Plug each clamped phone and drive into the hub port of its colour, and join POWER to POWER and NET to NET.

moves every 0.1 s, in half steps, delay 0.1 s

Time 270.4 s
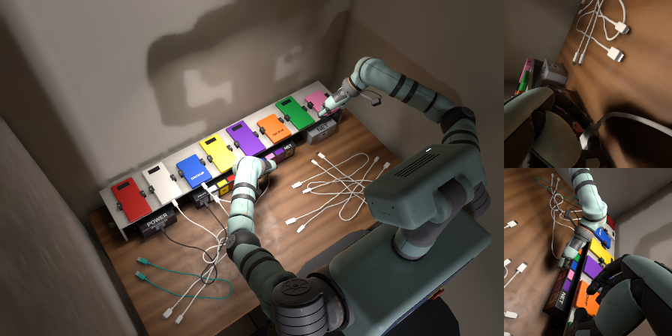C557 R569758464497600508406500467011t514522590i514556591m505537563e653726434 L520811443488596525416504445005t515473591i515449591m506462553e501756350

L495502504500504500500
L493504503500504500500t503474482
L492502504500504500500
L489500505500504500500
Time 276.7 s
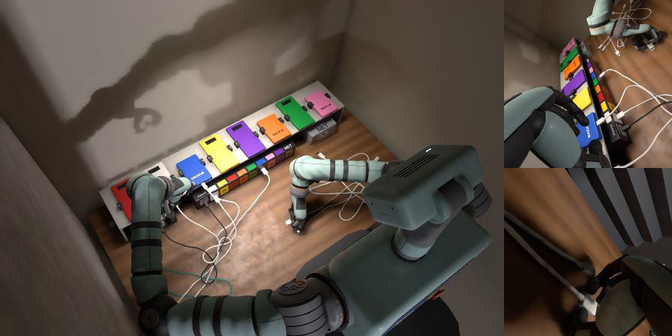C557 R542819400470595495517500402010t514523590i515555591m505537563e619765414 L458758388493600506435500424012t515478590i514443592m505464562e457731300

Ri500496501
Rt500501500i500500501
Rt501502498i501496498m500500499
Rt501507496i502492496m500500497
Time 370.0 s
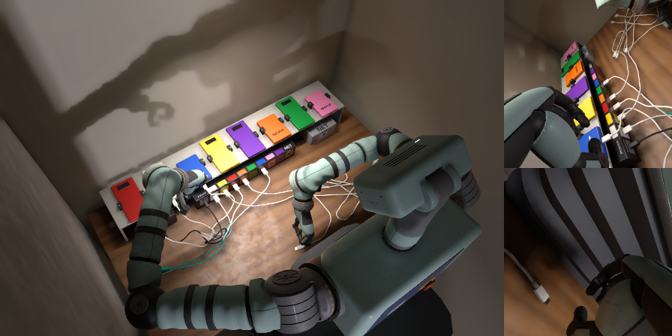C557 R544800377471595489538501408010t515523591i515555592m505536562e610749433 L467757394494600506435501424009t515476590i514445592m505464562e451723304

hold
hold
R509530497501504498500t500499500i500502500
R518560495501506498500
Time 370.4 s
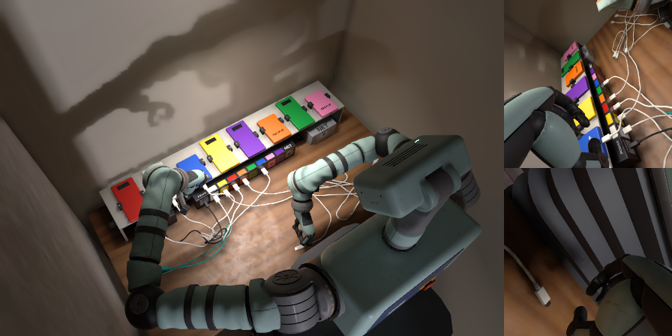C557 R544801377472595487541500409010t515523591i515555592m505536562e609749432 L467757394494600506435501424009t515476590i514445592m505464562e451723304

R519568496501506498500
R518564498501506498500
R513548499
R506532499
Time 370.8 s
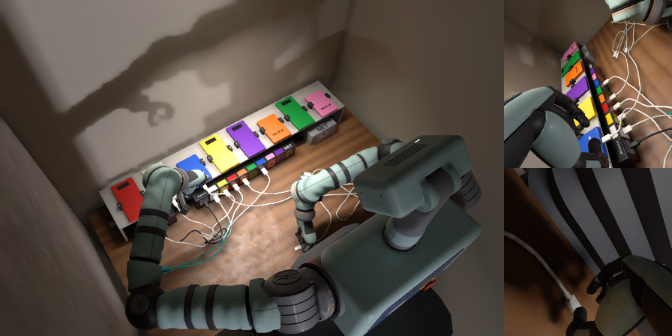C557 R548815376473596489537500407011t515523591i515557592m505536562e614756428 L467757394494600506435501424009t515476590i514445592m505464562e451723304

R501520498
R501512498
hold
Rt499499500
hold
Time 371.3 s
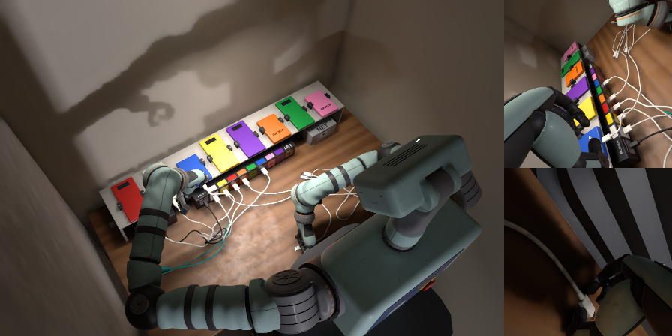C557 R548819376473596489536500407012t514522590i515556591m505536562e614759426 L467757394494600506435501424009t515476590i514445592m505464562e451723304

hold
Rt500505500i500496500
hold
Ri500496500
Ri500496501
Ri500496501
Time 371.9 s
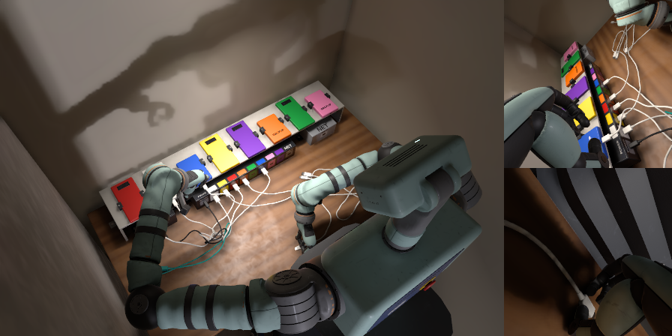C557 R548819376473596489536500407006t514526590i515553591m505536562e614759426 L467757394494600506435501424009t515476590i514445592m505464562e451723304

Rt500501500i500496501
R502504501t500502500i500495500
Rt500498500i500499500
Rt501503498i501496498m500500499
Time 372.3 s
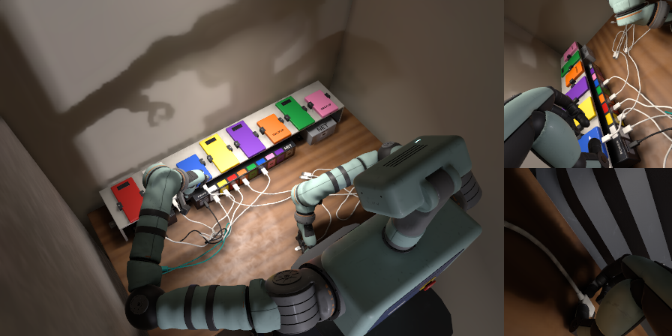C557 R549818376473596489536500407003t514527591i515550592m505536562e614759426 L467757394494600506435501424009t515476590i514445592m505464562e451723304

Rt502508495i502492495m500500497
Rt502512494i502489494
Rm500500497
R501500498t501512494i502489494m500500497
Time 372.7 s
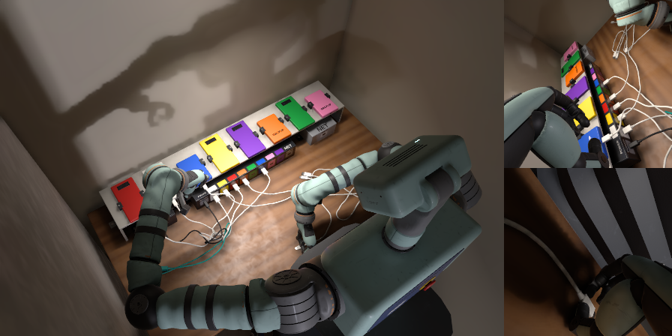C557 R548819376473596489536500407002t515527590i516549591m505536560e614759426 L467758394494600506435501424009t515476590i514445592m505464562e451723304

R501496498
R501488498t501511495i502490495m500500497
R502476501t500507497i501494497
R502476501t500505498i501495498m500500497
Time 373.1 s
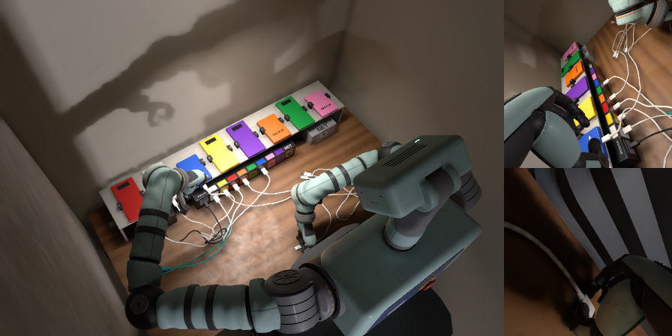C557 R548817376473596489537500407002t515528590i516549591m505537557e614758427 L467757394494600506435501424009t515476590i514445592m505464562e451723304

R501488498
hold
Rm500501499
hold
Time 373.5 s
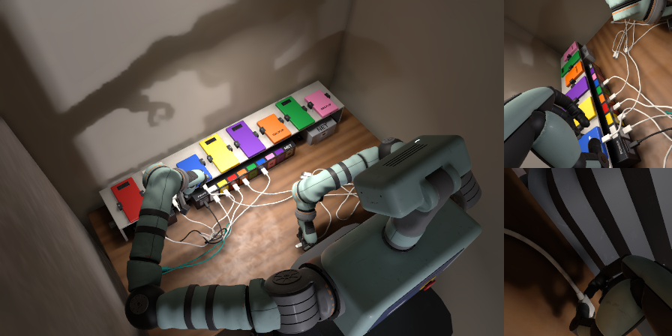C557 R548814376473596489537500407002t515528590i516549591m505537554e614756428 L467757394494600506435501424009t515476590i514445592m505464562e451723304

R500492500500504500500
R499474502499512502500
R486454510499526502500
R466438525500542500500
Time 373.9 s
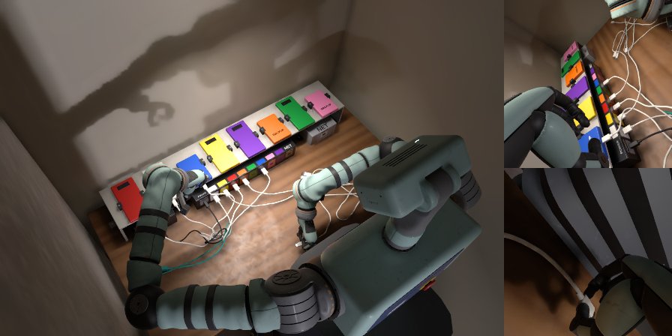C557 R548811376472596490532500405003t515528590i516549591m505537553e615755429 L467757394494600506435501424009t515476590i514445592m505464562e451723304

R443442541502552501500
R427462554502554501500i501494497
R415478561499554502500t501507497i501493497
R411484563499556502500t501508496i501492496
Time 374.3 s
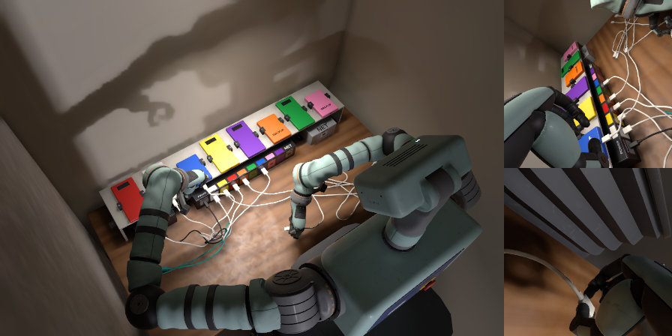C557 R536799386471596502496501400003t515528590i516549591m505537553e614750433 L467757394494600506435501424009t515476590i514445592m505464562e451723304

R410486564501556503500t501510496i501491495
R412488566501554503500t501511495i501490494
R411490567502554501500t501512494i502489493
R412492568503556502500
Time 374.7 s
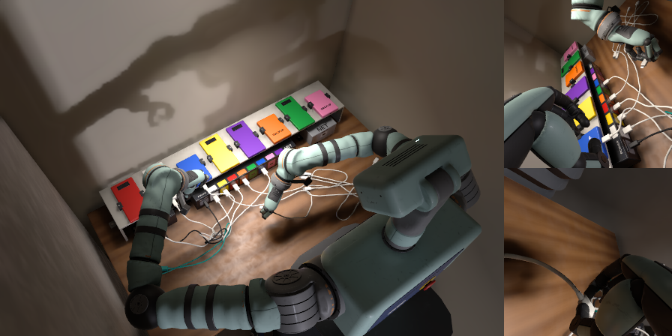C557 R516795400473596513456500410003t515528590i515549591m505537553e606748432 L467757394494600506435501424009t515476590i514445592m505464562e451723304

R418494570503552502500t502514493i503487493
R429500568503546502500
R448504559502538501500
R469504539502524501500
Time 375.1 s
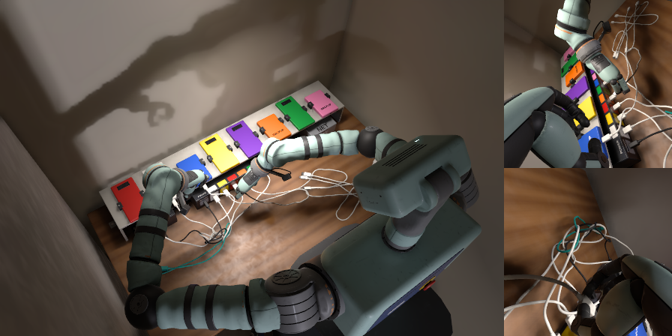C557 R498794416480595523425500434002t514528590i515549592m505537553e594745430 L467758394494600506435501424009t515476590i514445592m505464562e451723304

R485504521503512502500
R496504509t502511494i502488492m500500499
Rt502507497i502492495
Rt502506498i501493496
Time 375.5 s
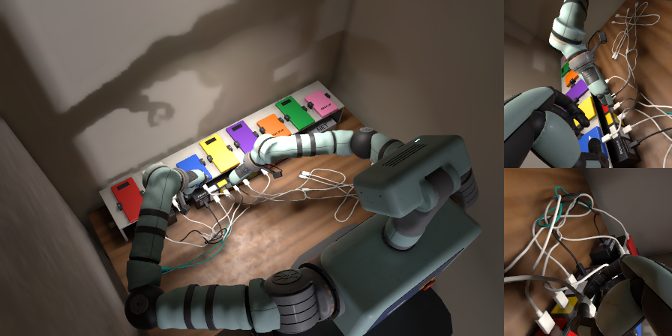C557 R493794422483595526418500443002t514528590i516549592m505537553e591745428 L467757394494600506435501424009t515476590i514445592m505464562e451723303

hold
hold
Rt501507497
hold
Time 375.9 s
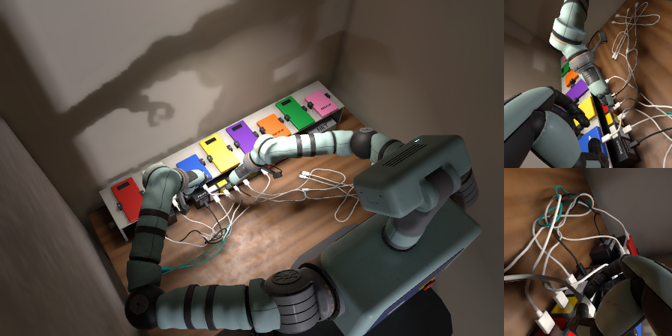C557 R493795422483595526418500443003t515527591i516548592m505537552e591745428 L467757394494600506435501424009t515476590i514445592m505464562e451723303

hold
hold
R504500515491500496500
R506498531482498490500
R504498534481496489500
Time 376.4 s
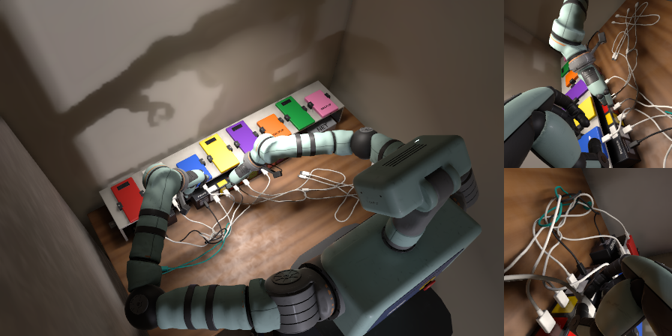C557 R494795424484596523418500443003t515527591i516548592m505537552e591744428 L467757394494600506435501424009t515476590i514445592m505464562e451723303

R500500532481496492500t501508496i501493496
R499500523486496493500t501510495i501492495
R497500512493498495500t501511495i502490494
R498500506498500499500t501512494i502489493
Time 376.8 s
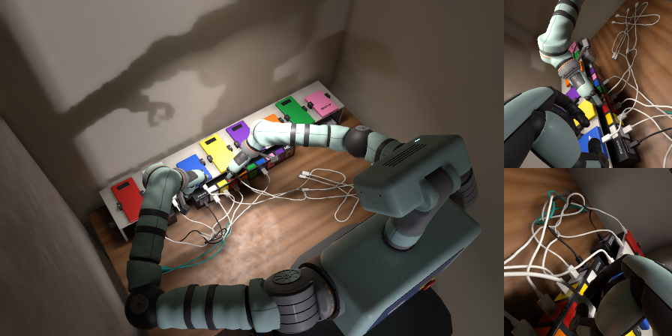C557 R494794430490599509419497441003t515527591i515548592m505537552e585741427 L467758394494600506435501424009t515476590i514445592m505464562e451723303

Rt501511495i501490494
Rt501506497i498494496
hold
hold
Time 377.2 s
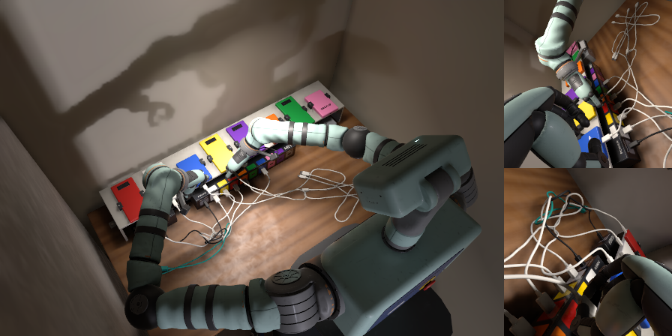C557 R493794431491599508419497441003t514528591i515548592m505537552e584741426 L467757394494600506435501424009t515476590i514445592m505464562e451723303

hold
hold
hold
hold
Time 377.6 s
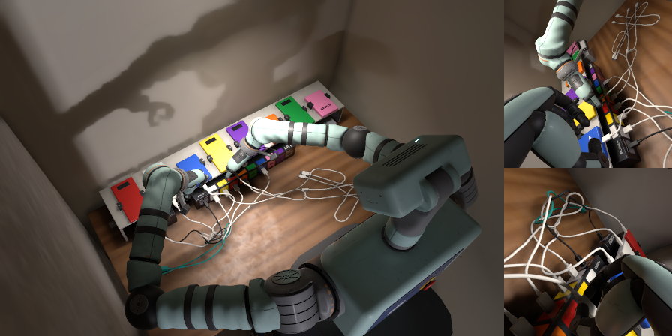C557 R493794431491599508419497441003t515527591i516548592m505537552e584741426 L467757394494600506435501424009t515476590i514445592m505464562e451723303

R500502500
R499502502
R499502504
R498500506
R498500503
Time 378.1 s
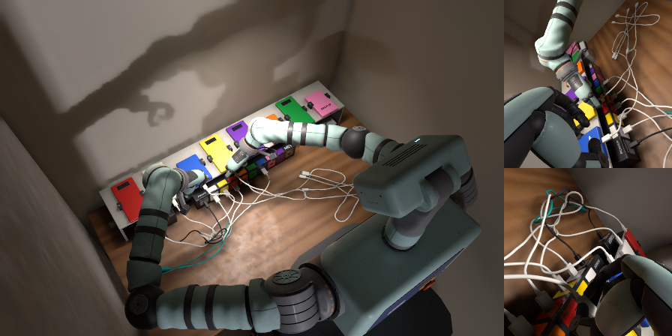C557 R493795431491599508419497441003t515527591i516548592m505537552e583741426 L467757394494600506435501424009t515476590i514445592m505464562e451723303

R498502503
Rt501508497i501493496
R502500504t501509496i501491495
R501500503t500511495i501490494
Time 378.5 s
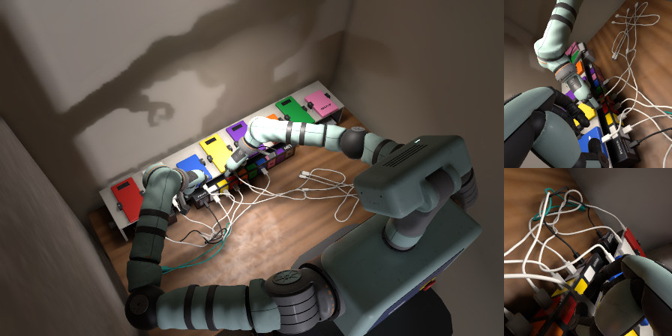C557 R492795432491599508419497441003t516527591i516548592m505537552e582740425 L467757394494600506435501424009t515476590i514445592m505464562e451723303

Rt501512494i502489493
Rt501513493i503488492
Rt501514493
hold
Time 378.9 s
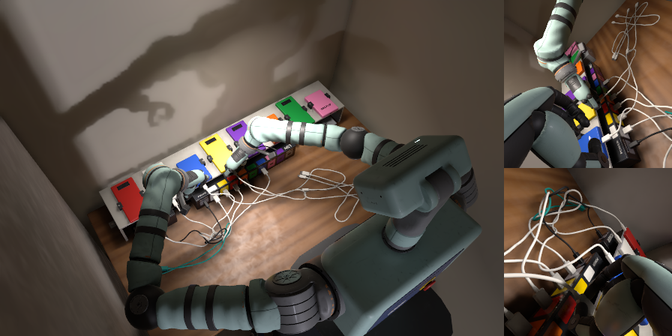C557 R492794432491599508419497441003t516527591i515548592m505537552e582740425 L467757394494600506435501424009t515476590i514445592m505464562e451723304

Ri503487492
hold
Rt500515492i503486491
R501500503499498502500t501519489i504483488
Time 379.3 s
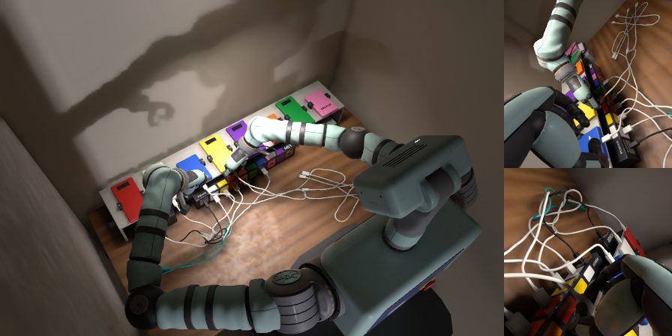C557 R492794432491599508419497441003t516528591i515548592m505537552e582740425 L467757394494600506435501424009t515476590i514445592m505464562e451723304

R499500504499496502500
R498500506499496502500i504482487
R498500506498494503500
R499502504498494503500
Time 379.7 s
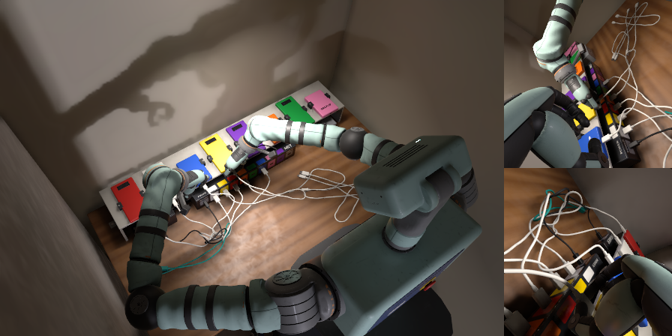C557 R492794433490599507421496439002t517528591i515548592m505537552e581740424 L467757394494600506435501424009t515476590i514445592m505464562e451723304

R499502504498494503500
R499500504498494503500
R498502506499496502500
R498502506
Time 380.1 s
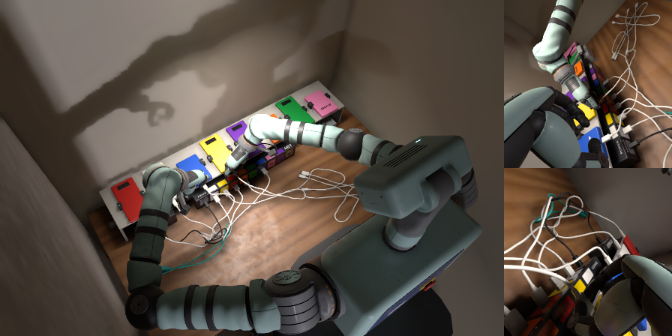C557 R492794433487599505424493435002t517528591i515548592m505537552e580740423 L467757394494600506435501424009t515476590i514445592m505464562e451723304

R498500506500498500500
R498500506
R498500506
R498500506
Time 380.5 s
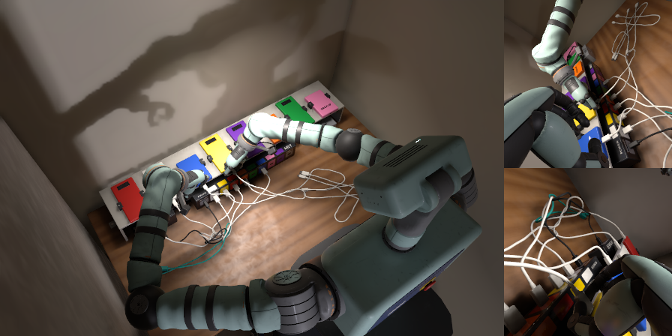C557 R491794434487599505425493434002t518528591i515548592m505537552e578739422 L467757394494600506435501424009t515476590i514445592m505464562e451723304

hold
R499502504
Rt499519488
hold
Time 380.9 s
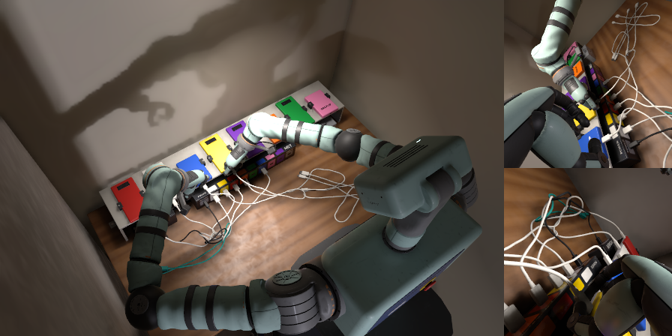C557 R491794434487599505425493434002t518528591i516548592m505537552e577739422 L467757394494600506435501424009t515476590i514445592m505464562e451723304

hold
R500502507
hold
R500502507
R499502509
hold
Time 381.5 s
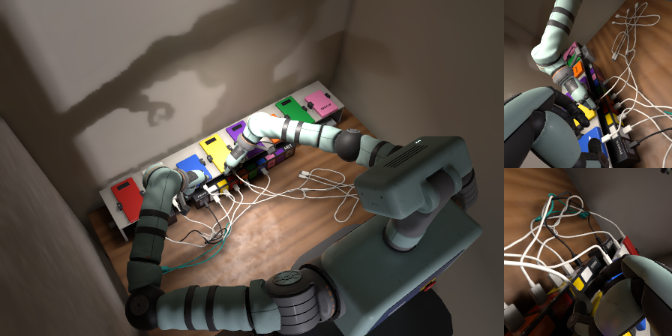C557 R491794434487599505425493434002t518528591i516548592m505537552e577739422 L467757394494600506435501424009t515476590i514445592m505464562e451723304

R499500509t498519488
hold
hold
R501502506t497512494i502488493
R502502504t499502499i500498499
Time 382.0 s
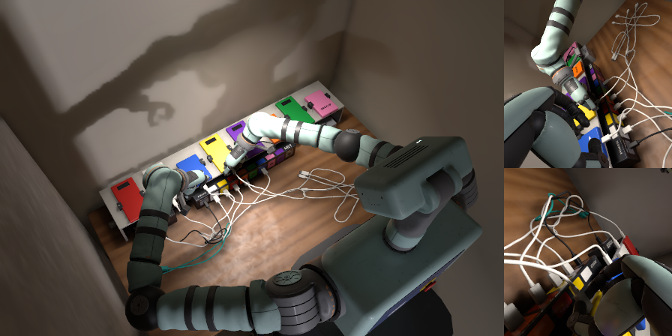C557 R491794434487599505425493434002t518528591i515548592m505537552e577738422 L467757394494600506435501424009t515476590i514445592m505464562e451723304

R503502502t500499500i500501500
R506500499t500498500i499502500
R504498498505500493500t500497500
R505494496510500490500t500497500i499502500
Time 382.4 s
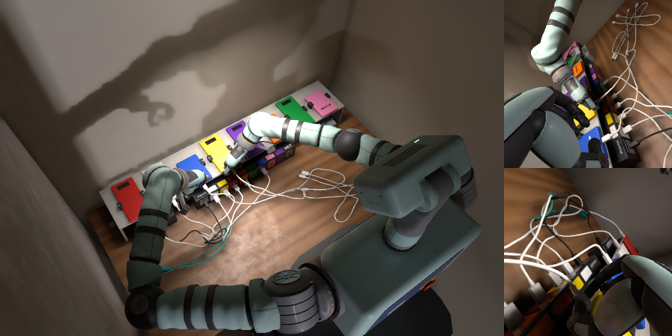C557 R491794434487599505425493434004t518527591i516550592m505537552e578739423 L467758394494600506435501424009t515476590i514445592m505464562e451723304

R511480491507496493500t499496500i499505499m500499503
R526468486504488501500t498498500i499506499m500499505
R562468494504480505500t497499500i499504500m500500506
R596476505505472506500i500501500m500500505
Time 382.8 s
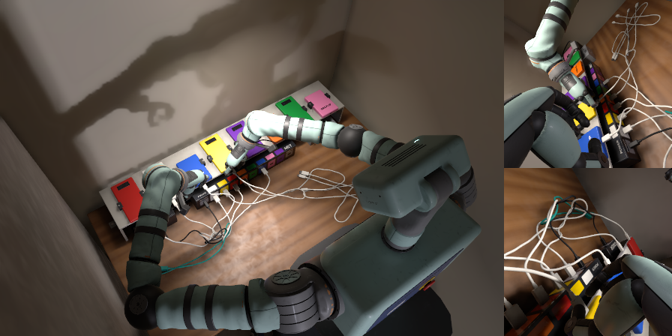C557 R493790433491599510428500431009t517523591i515555592m505536555e581738426 L467758394494600506435501424009t515476590i514445592m505464562e451723304

R613496519505470506500m500500505
R618516530503470507500
R619526535501470506500m500500503
R618528537504472505500
